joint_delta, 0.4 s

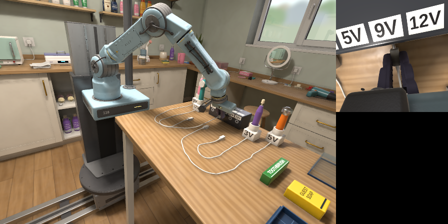R joints -17 52 24 86 -8 37 -70, 558 386 45, 0 39 -92, 100 0 0, 11. Torso joints 505. Base. Camera 969 -250 366, -72 55 -42, 58 81 8

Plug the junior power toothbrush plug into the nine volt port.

R480508494478496510511489 B500500500
